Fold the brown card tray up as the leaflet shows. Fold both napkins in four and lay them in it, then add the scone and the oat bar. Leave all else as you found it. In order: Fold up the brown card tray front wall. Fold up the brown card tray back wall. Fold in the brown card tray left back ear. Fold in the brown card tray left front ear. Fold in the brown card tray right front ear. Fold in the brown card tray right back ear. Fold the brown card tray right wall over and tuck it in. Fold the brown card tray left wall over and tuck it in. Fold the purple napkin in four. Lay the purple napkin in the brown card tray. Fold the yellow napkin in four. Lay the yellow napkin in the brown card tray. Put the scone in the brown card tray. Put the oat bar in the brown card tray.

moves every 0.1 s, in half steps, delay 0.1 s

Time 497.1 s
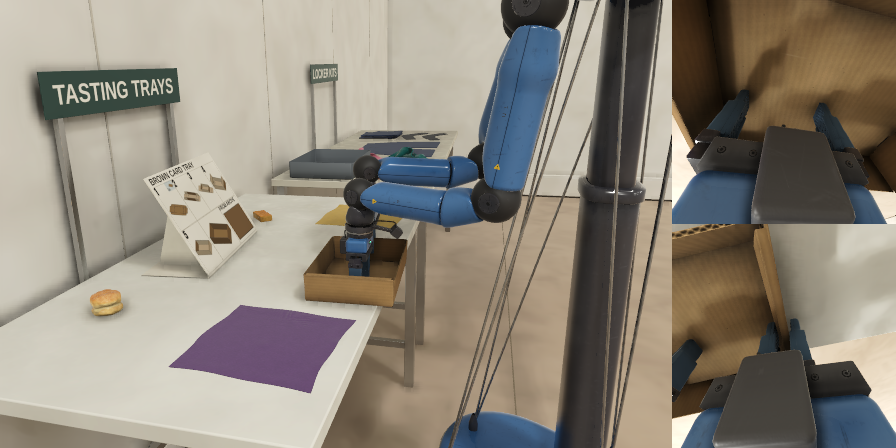C517 R522626611503599512523488597016e599566612 L513632561499600500523500597094e579568517

R499506506511500495493
R499506504509500496493
R499506504509500496493
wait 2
R499506506513500495504
R499508506517500494500
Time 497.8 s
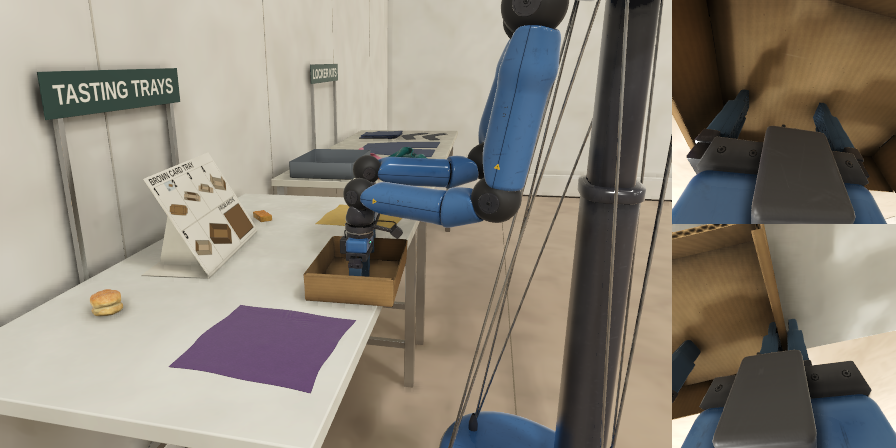C517 R522626611503599513523487597014e599566612 L513632561499600500523500597094e579568517

R500508508521500493500
R500510508525500492500
R500510508525500492504
R500512508523500493504
R500512508523500493504
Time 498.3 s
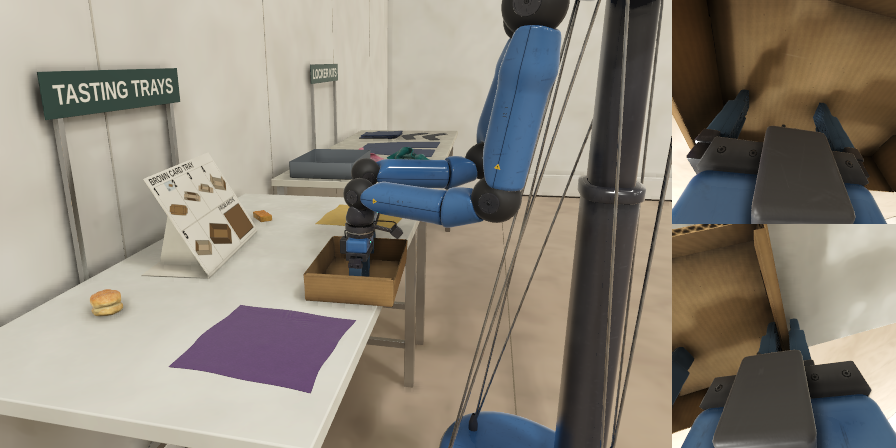C517 R522626612506597524522475594019e597565610 L513632561499600500523500597094e579567517

R500514508523500493504
R500516508523500493504
R500516508521500493504
R500516508517500494504
hold
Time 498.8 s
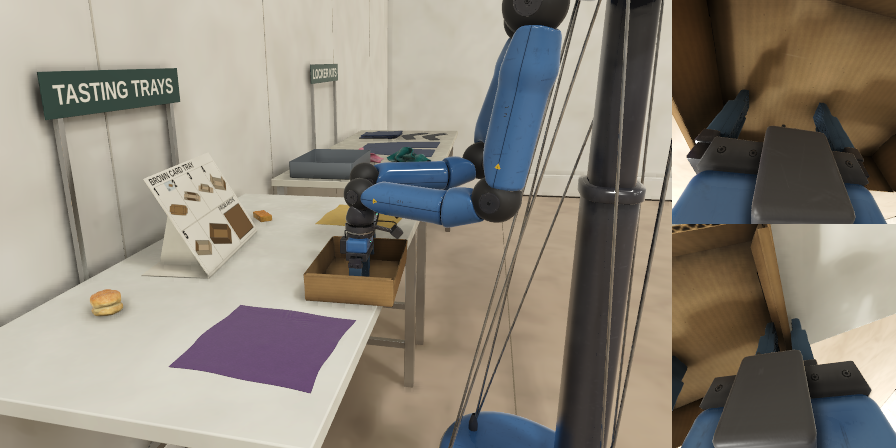C517 R522626612508594533521466592023e595564609 L513632561499600500523500597094e579567517

R499516506511500495504
hold
R499516506511500495510
R499514506509500496509
R494498501504500499507
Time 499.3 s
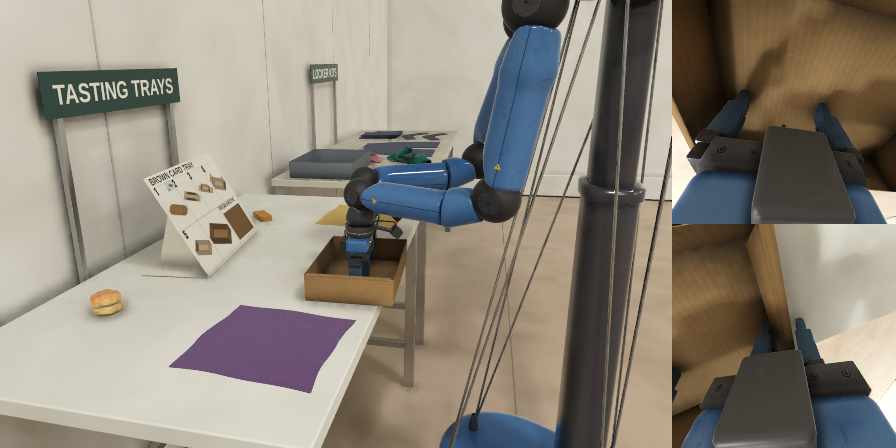C517 R522628613509593536521463590033e594564608 L513632561499600500523500597094e579568517

R495494495494500501500
R496496491484500503510
R496494493479500505500
R495490497475500506500
R494476499473500506500
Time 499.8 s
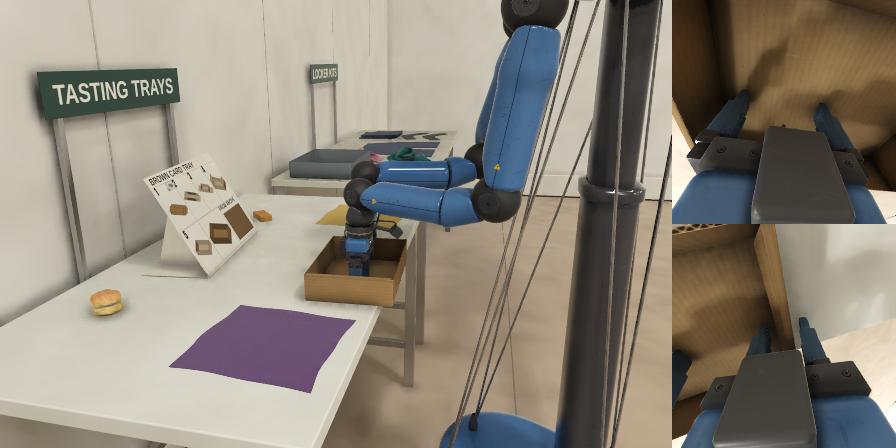C517 R522625611505598522522478595042e597565611 L513632561499600500523500597094e579568517

R496462499475500506500
R498454498479500505500
R495456497480500504500
R492472481486500501500
R489488468490500500500
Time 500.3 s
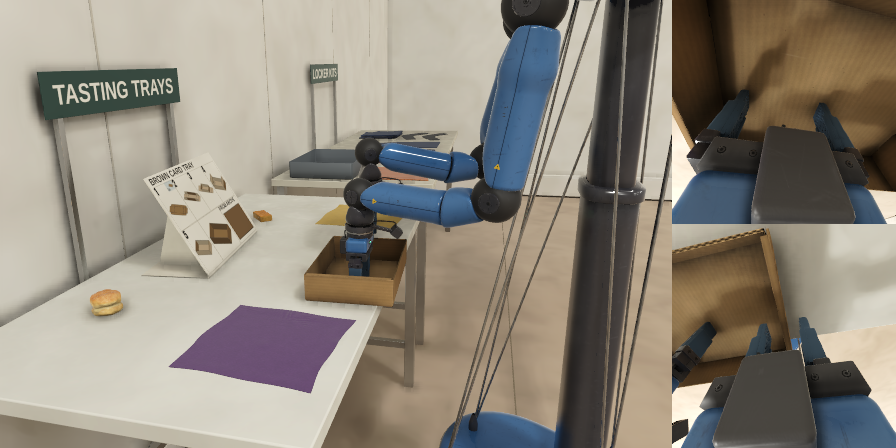C517 R522614609500600502523498597042e600566613 L513632561499600500523500597094e579568517

R490502472
R490510484
R494508493
hold
R496502501
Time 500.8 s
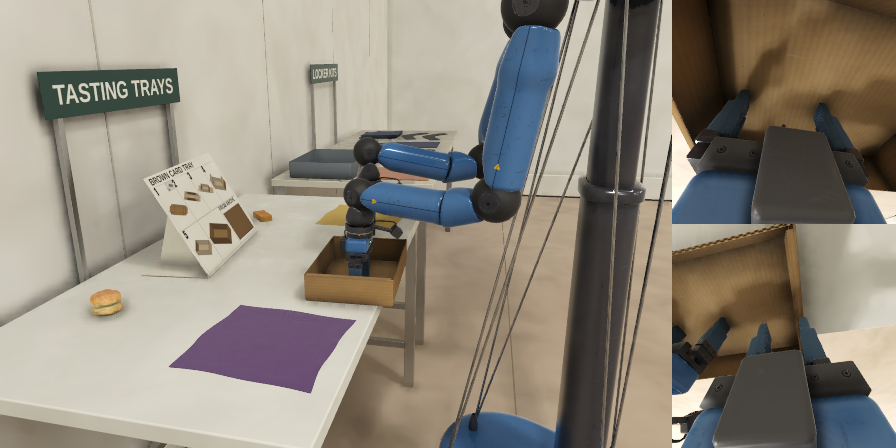C517 R521615605500600500523500597042e599566612 L513632561499600500523500597094e579568517

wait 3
R496508499
R495514497
R495516497
R496514499
R496514501
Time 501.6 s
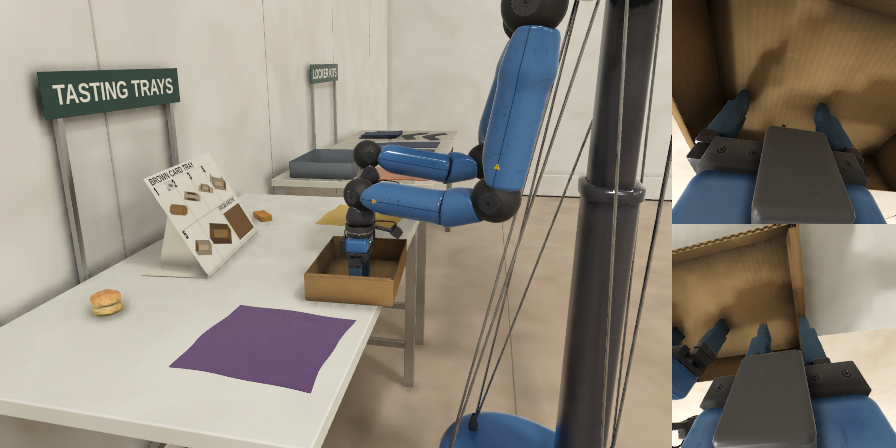C517 R520617604500600500523500597042e599566612 L513632561499600500523500597094e579567517

R496516501
hold
hold
R496500501 L500518500
R496486501498498498500 L498514500
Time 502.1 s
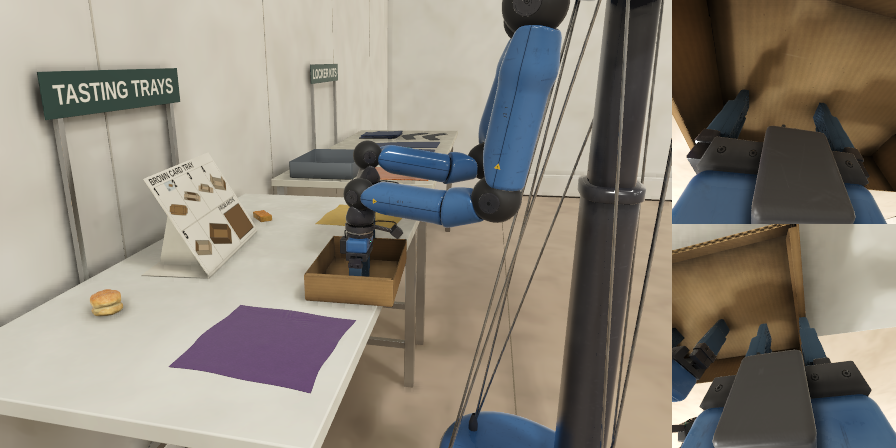C517 R520617604500600501523499597042e599566612 L513632561499600500523500597094e579568517

R496480501498484500500 L488512503
R498484500498470500503 L473512506
R498488502500466500500 L462512506
R495490505500466500500 L455512508
R492494510500464500500 L449512509
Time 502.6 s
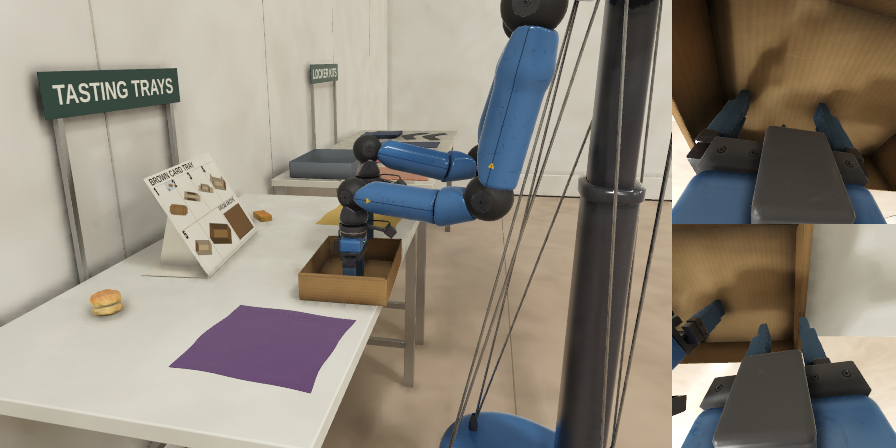C517 R520612604500600500501500600043e598566612 L507632562500600500523500597094e573566521

R491498514500464500500 L447512510
R492498518500466498500 L447512510
R492500520500466498503 L447512512
R492502520500464500500 L449512509
R492502520500464500500 L453512508
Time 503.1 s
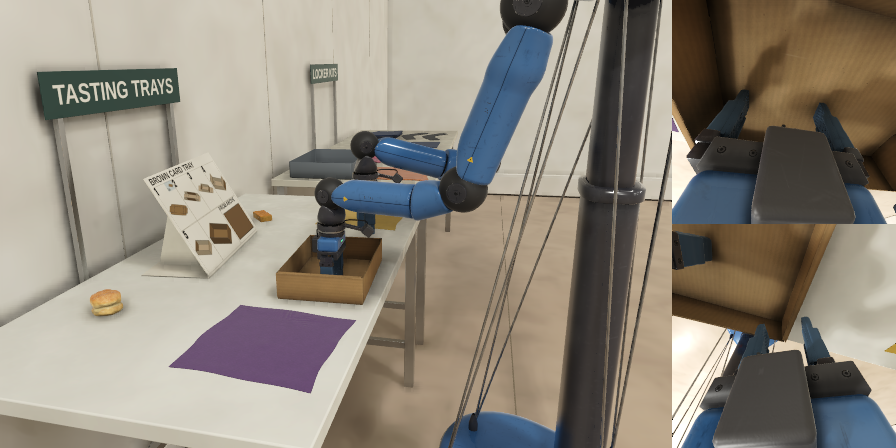C517 R519611609500600500468501595048e597565613 L493632565500600500523500597094e561562527

R490502521500464500500 L459512507
R490502521500466500503 L466510505
R490502521500466500500 L480506502
R492502520500466500500 L492498502500502502494
R494500520500464500500 L496490501500516502500
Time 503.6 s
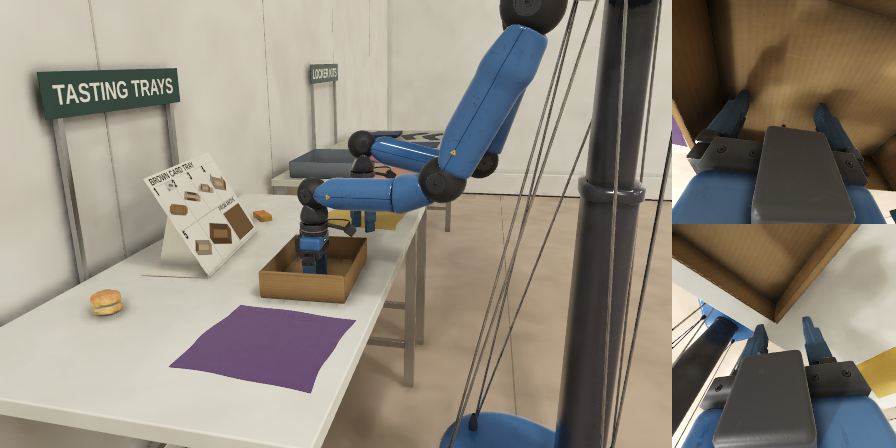C517 R517611615500600499438501578051e596565614 L485632567500600500523500597094e555560529

R494500520500464500500 L500482500500532502488
R496500517500466500500 L506476499500538500500
R498500517500466500504 L510476500500538500482
R498502517500464502500 L514478499500538500500
R495502515500464502505 L518482498498538500494
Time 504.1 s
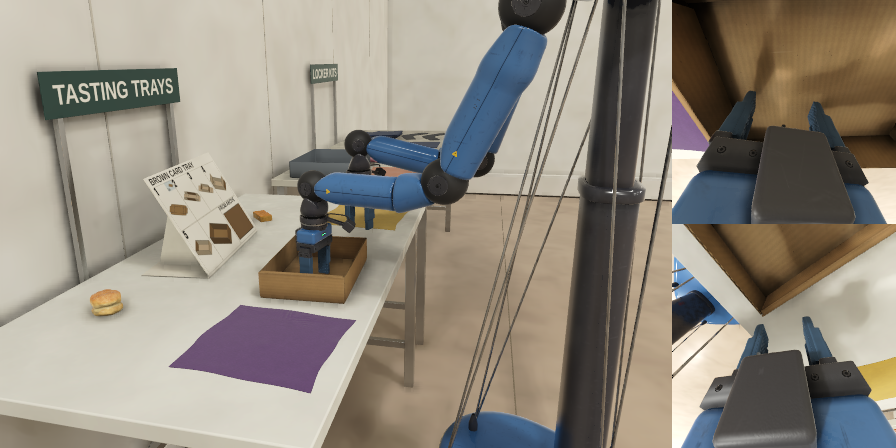C517 R515611620501600499415501553052e594564616 L487627567499600501552500586076e557561528

R496500511502466500500 L518484498498536500500
R496500509502468500500 L516488498500534500500
R499500506500480500500 L510494498500522498500
hold
R500500500
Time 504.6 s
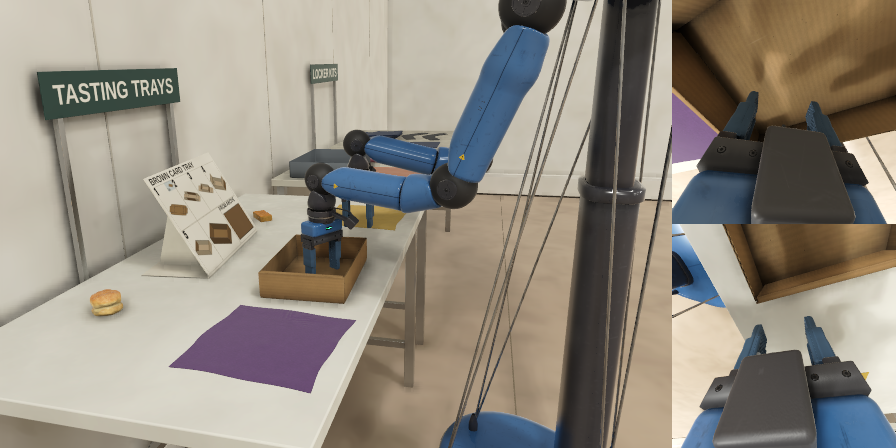C517 R515612622501600500404501529056e593564616 L490624566500600500573500568070e560562527

hold
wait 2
R502500500
R504498499
hold
hold
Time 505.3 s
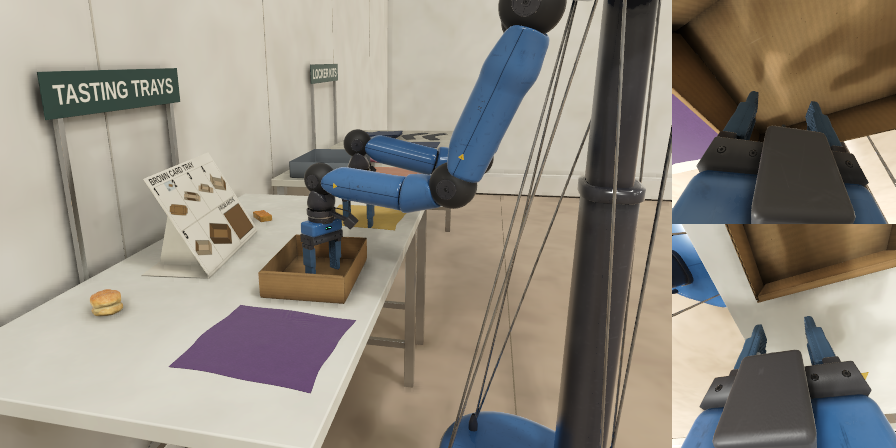C517 R515611622500600500404501529056e594564616 L490624566500600500573500568070e560562527

hold
R502496500 L500496500
R502484500e502484500 L500484500e502484500
R500468500e500466500 L500468500e502466500
R500456498e500458500 L500454500e502458500
R502450500e500460500 L502450500e502460500
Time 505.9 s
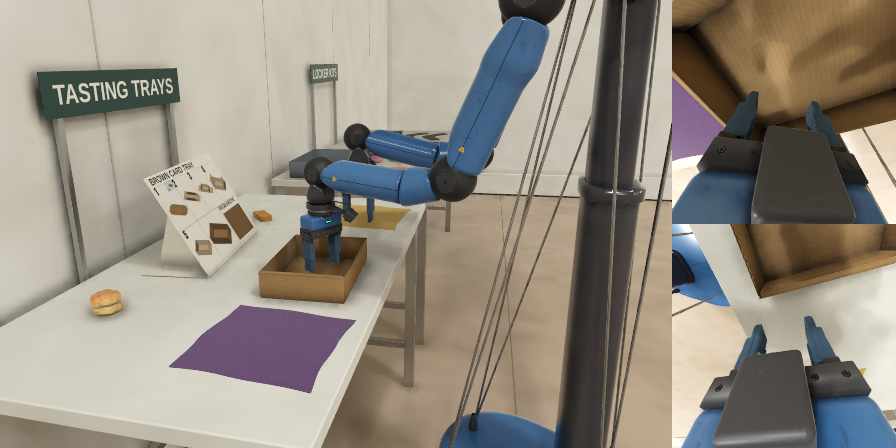C517 R515605622500600500404501529056e594558616 L490617566500600500573500568070e560556527

R500454500e500460500 L500454500e502460500
R500462500e500460500 L500462500e500460500
R500472500e502460500 L500472500e500460500
Re502476500 Le502476500
hold
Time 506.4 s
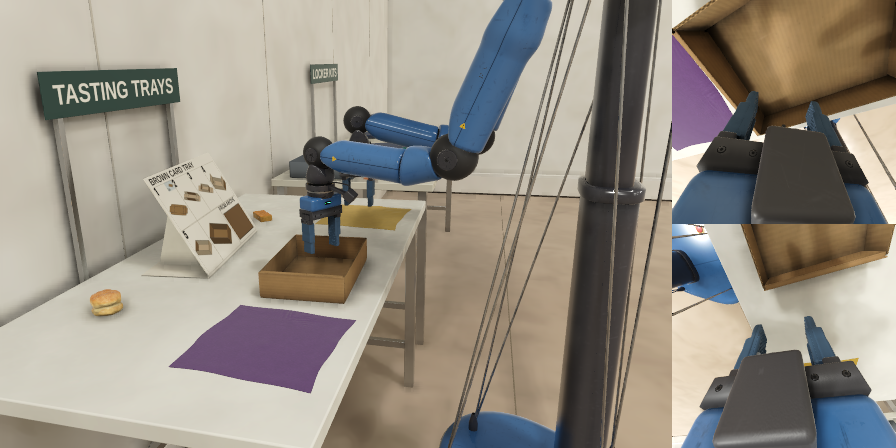C517 R515596622500600500404501529056e594548616 L490608566500600500573500568070e560546527

hold
hold
hold
B500502500
B501508500
B502516500
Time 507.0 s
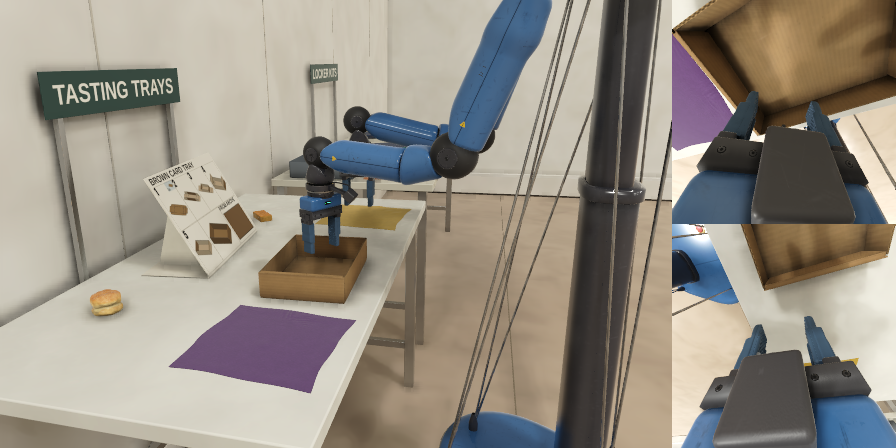C517 R515596622500600500404501529056e593549615 L490608566500600500573501568070e560547526

B502524500
B503532500
B504539500
B504545500
B504551500
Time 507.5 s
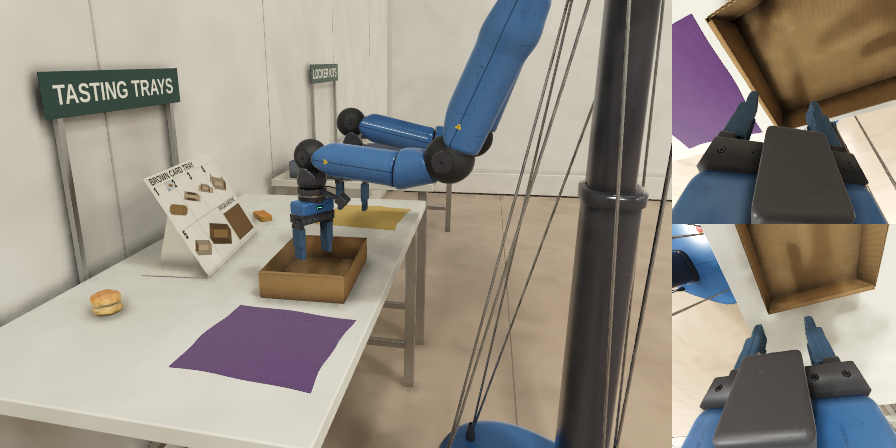C517 R508596606500600500404501529056e586549598 L483608550500600500573501568070e552547508

B505555500
B506559500
B506561500
B506563500
B506563500
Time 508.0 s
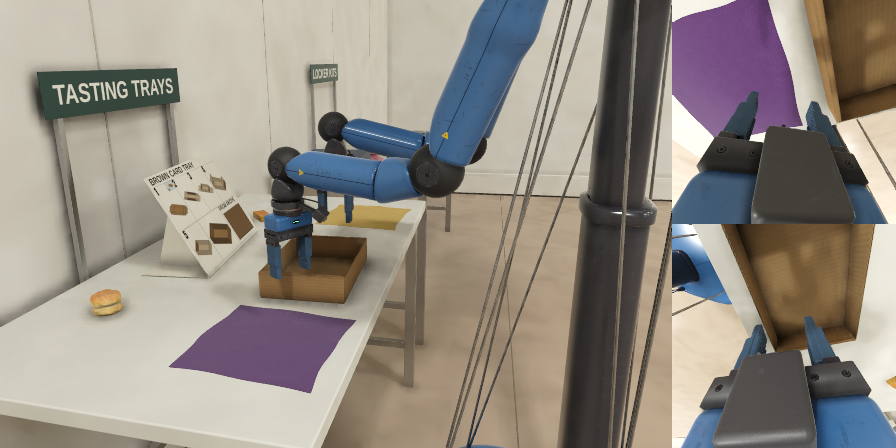C517 R498596580500600500404501529056e576549574 L473608524500600500573501568070e542547484

B506563500
B506560500
B505557501
B505553501
B505548500
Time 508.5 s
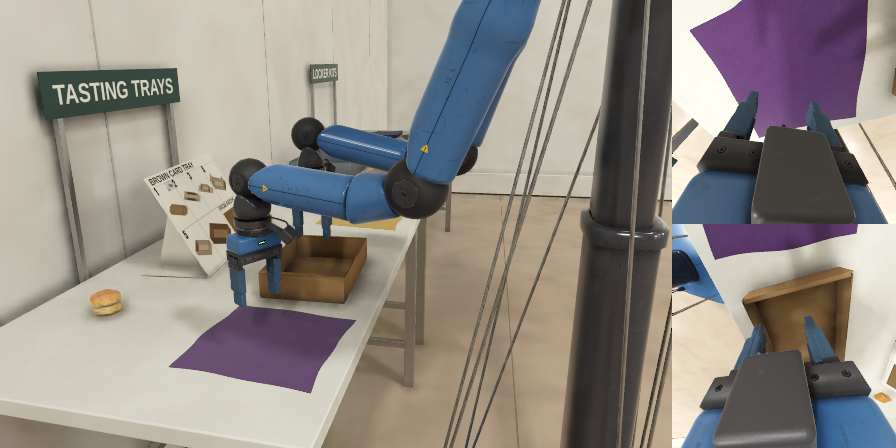C517 R483596545501600500404501529056e561549537 L458609489500600500573500568070e527547448

B504542500
B503536500
B503529500
B502521500
B501512500
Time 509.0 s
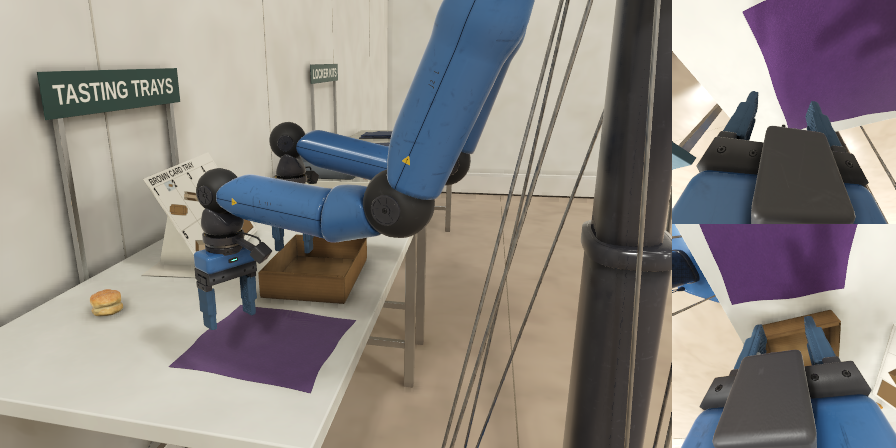C517 R475596526501600500404501529056e554549520 L450609470500600500573500568070e520547430

hold
hold
hold
hold
hold
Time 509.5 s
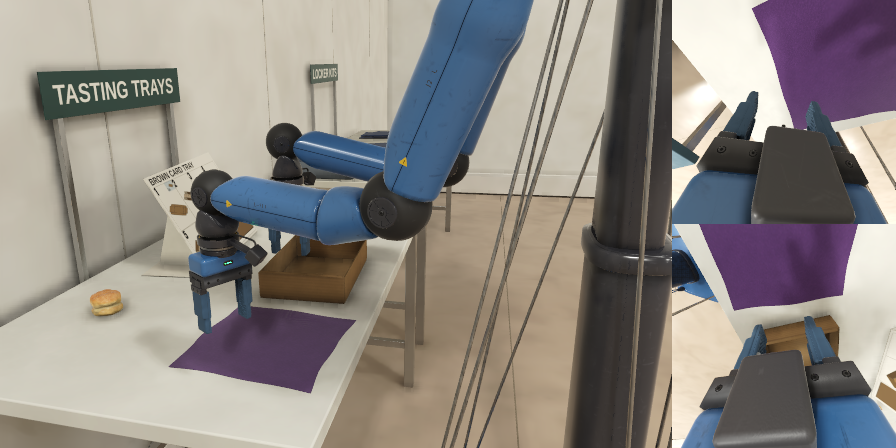C517 R475596525500600500404501529056e553549519 L450608469500600500573501568070e520547430

hold
hold
hold
hold
R500502502 L502500502500502500497
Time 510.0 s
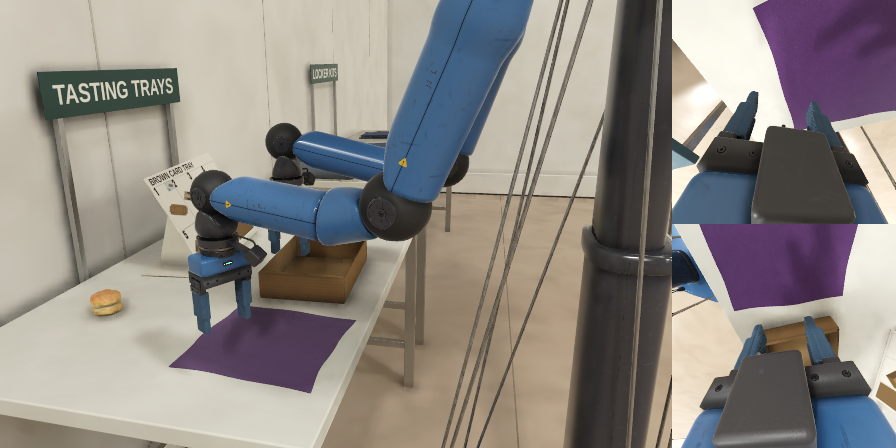C517 R475596524501600500404501529056e553549519 L450608468500600500573500568070e520547429

R500510500 L504506501500516500500
R499520496 L506514501500530500500
R499530496500502500500 L509518502500536500500
R499536496 L511522504500536500493
R500540498 L511524506500536500500
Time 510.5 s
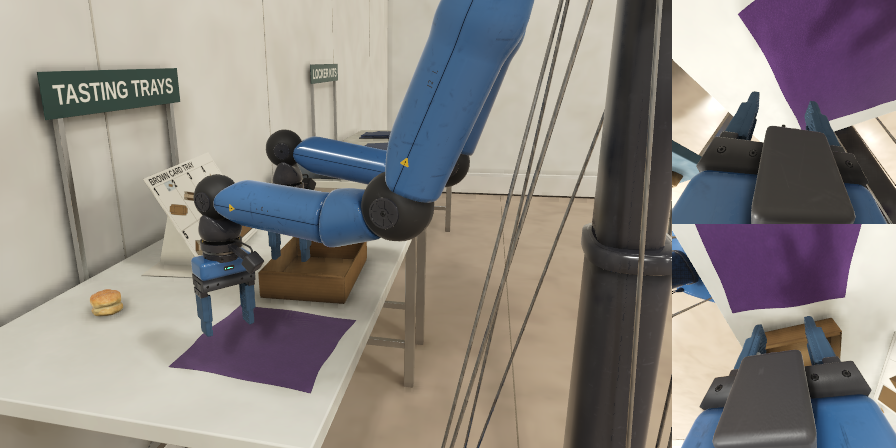C517 R474601524501600500405501530056e554549519 L451612469500600500586500550061e521547429

R500542498 L513526505500536500496
R498544498 L513528505500538500500
R497546497500502502500 L513528505500538500500
R497548497 L513530503500536500500
R499548496 L511530504500536500500
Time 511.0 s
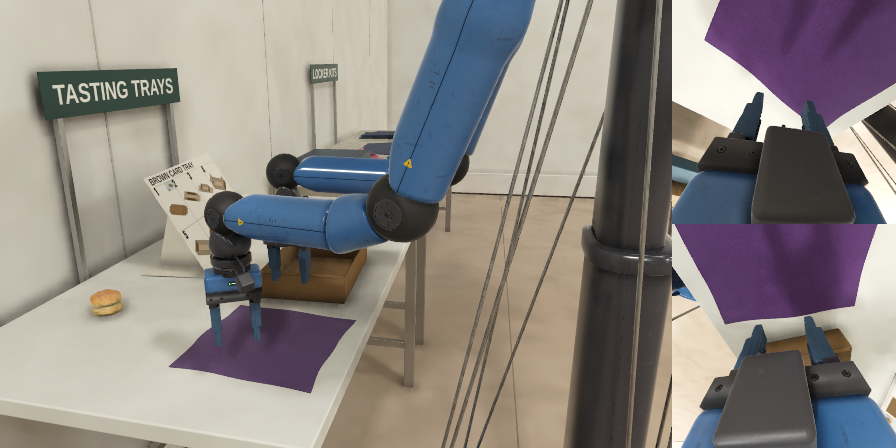C517 R474614523500600500405500531056e553549518 L455619470500600500599500517056e522547430

R499544496500502500500 L507530503500536500500
R498542498 L504528501500536500500
R498540498 L502526502500536500500
R500536500 L500524502500536500500
R502530500 L500522500500530500500
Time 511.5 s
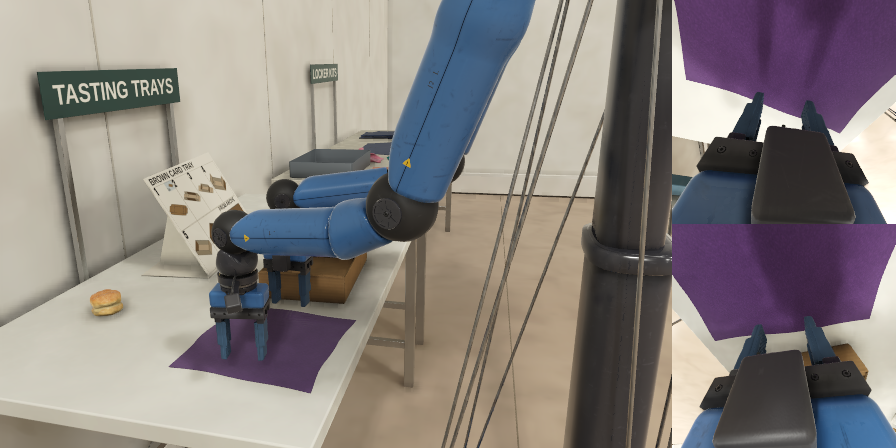C517 R474626523501600500405501532056e550548518 L456628471500600499598500482056e521547431

R502526500500502502500 L500518498500522500500
R500520500 L500516498500512500500
R500516500 L500514500
R500510500 L500510500
R500508500 L500506500
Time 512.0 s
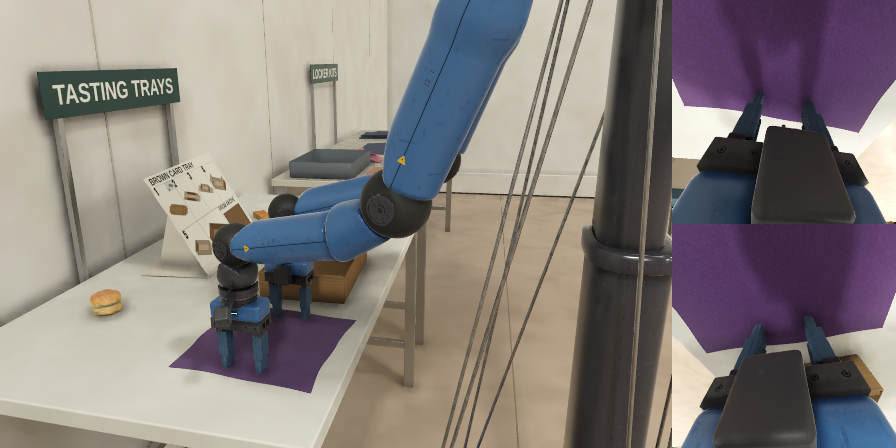C517 R474633523500600500405500532056e549547518 L456633471500600499595500468056e520546432

L502504500
hold
L502502500500500500500
hold
hold
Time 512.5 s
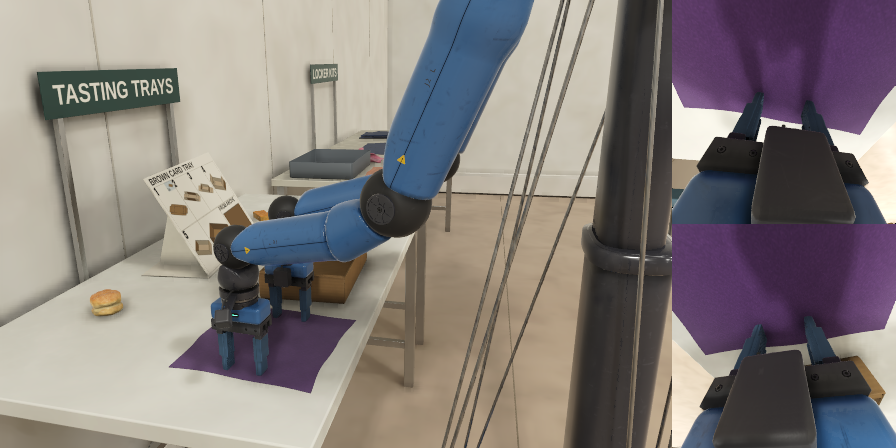C517 R473633523500600500405500532056e548547519 L456633471500600500595500468056e520546431

R502504500500500500490 L500502500500500500490
R502504500500500500490 L500504500500500500490
R502504500500500500490 L500504500500500500490
hold
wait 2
L500502500500500500503
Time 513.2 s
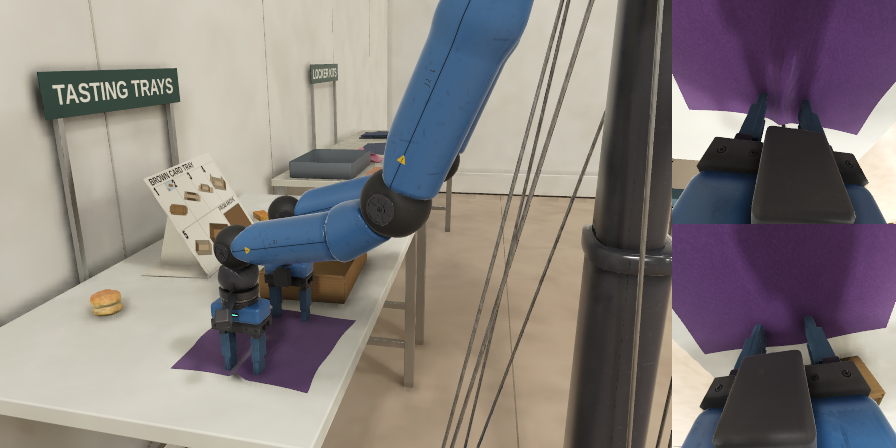C517 R473633523500600500405500532052e548547518 L456633471500600499595500468046e520546432

hold
R500504500500500500494 L500504500500500500490
L502502500500500500490
L502502500500500500490
hold
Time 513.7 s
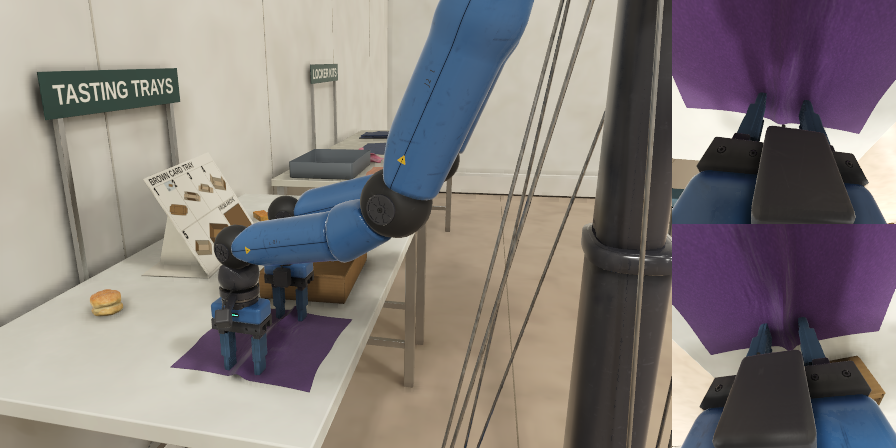C517 R473633523500600500405500532040e548547518 L457633471500600499595500468039e520546431

L500504500500500500503
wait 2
R502504500500500500492 L500502498500500500490
L500502498500500500490
L500504500500500500490
hold
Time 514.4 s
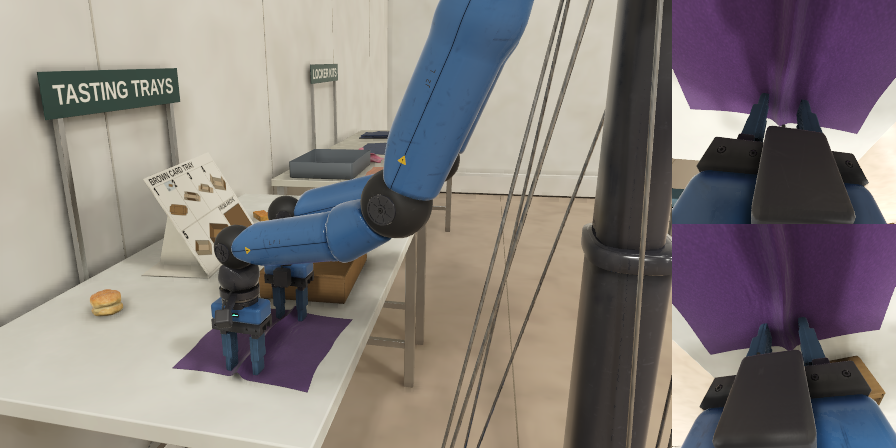C517 R473633523500600500405500532032e548547518 L456633471500600499595500468041e520546431

L500502500500500500490
L500502500500500500503
R500504500498500500493 L498504500500500500494
hold
hold
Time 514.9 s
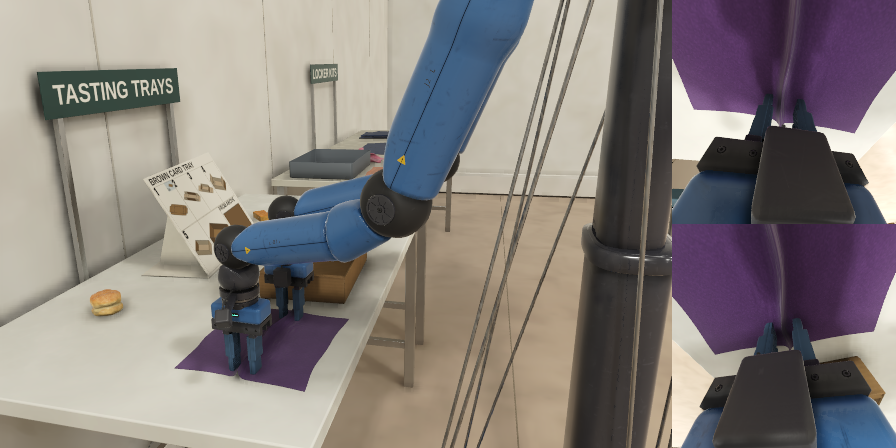C517 R473633523500600500405500532025e548547519 L456633471500600499595500468035e520546432

L502502498500500500490
hold
L500504500500500500503
R502504500500500500493 L500504500500500500494
hold
hold
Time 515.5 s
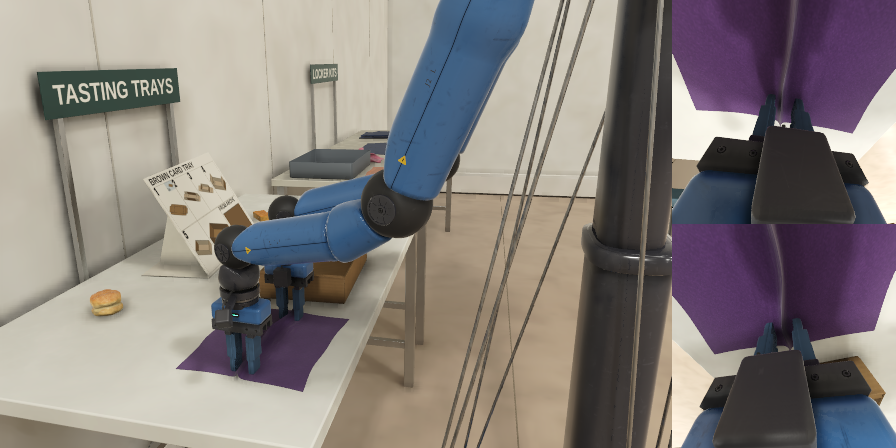C517 R473633523500600500405500532024e549547519 L457633471499600500595500467025e520546431

hold
hold
hold
R502504500500500500493 L500502500500500500492
hold
hold
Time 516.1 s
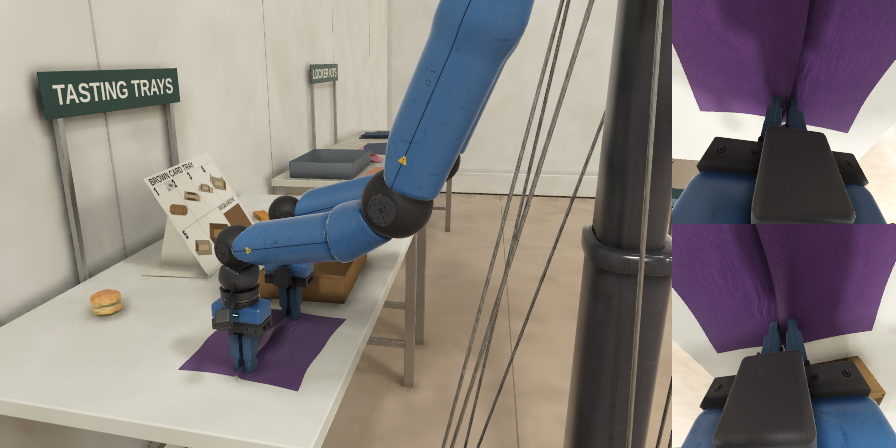C517 R473633523500600500405500532012e549547518 L457633471499600500595500467012e520546431

hold
R500504500500500498496 L498502500500500500496
hold
L500502500500500498503
hold
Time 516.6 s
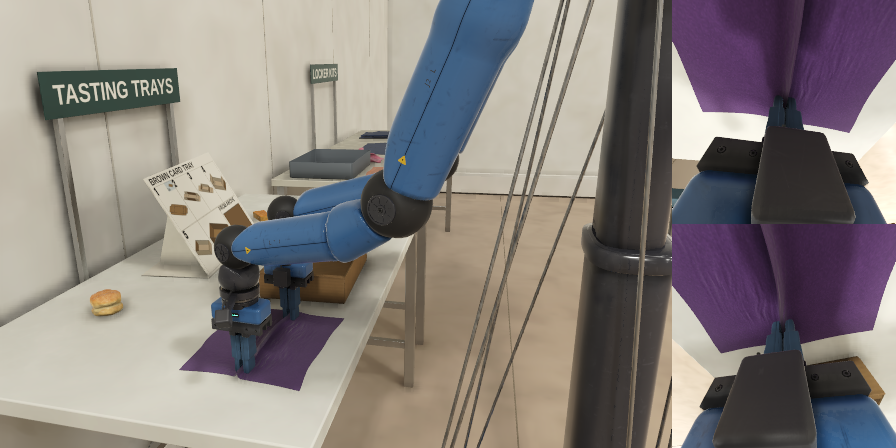C517 R473633523500600500405500532006e548547518 L456633471500600499595500467006e520546432

R502504500500500500495 L500502500500498500495
hold
hold
hold
hold
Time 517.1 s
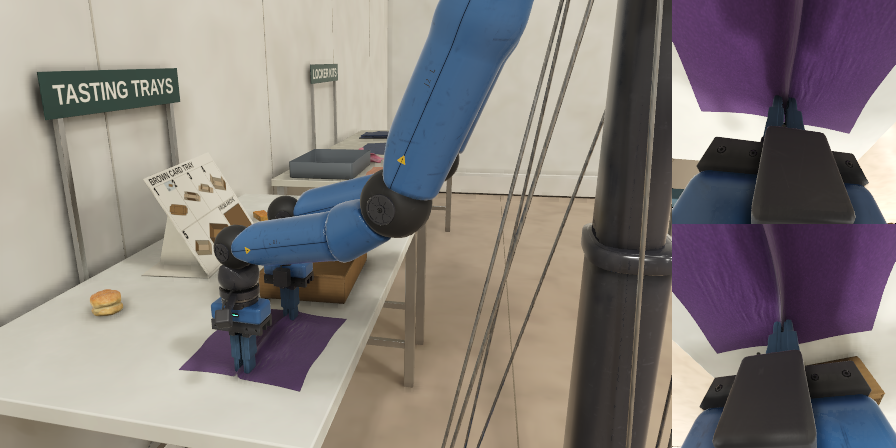C517 R473633523500600500405500532002e548547518 L456633471500600499595500468002e520546432

hold
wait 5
R502498502 L500496500
R502490502 L500490500
R500480500 L498480500
R498472500 L498472500
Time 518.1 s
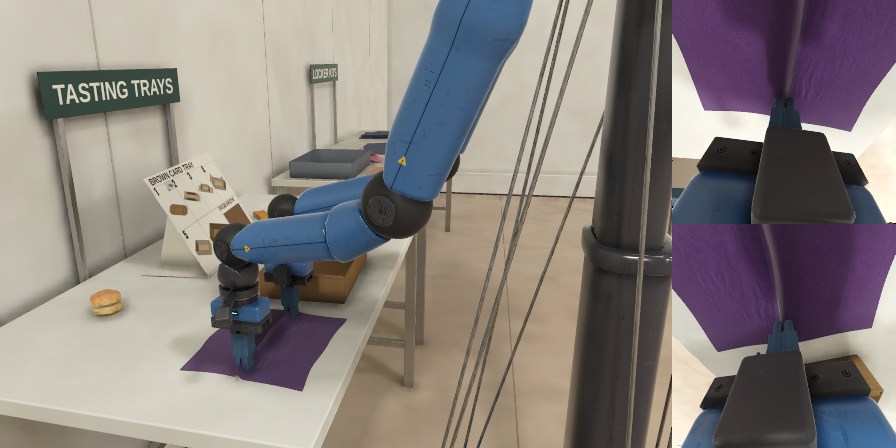C517 R473631523500600500405500532002e549547518 L456631471500600499595500468002e521547431

R496466501 L496464501
R490460502 L490460502
R485454505 L485454505
R479450509 L479450509
R475448510 L474450510
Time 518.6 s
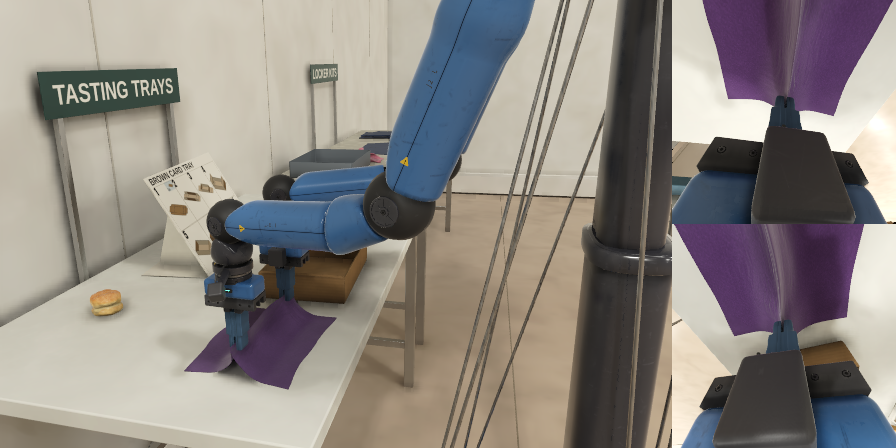C517 R470619524500600500405500532002e549547519 L453619472500600500595500468002e520546431

R472448510 L470450511
R470452511 L469450509
R467452509 L470452511
R469456509 L472456510
R474462510 L474460510
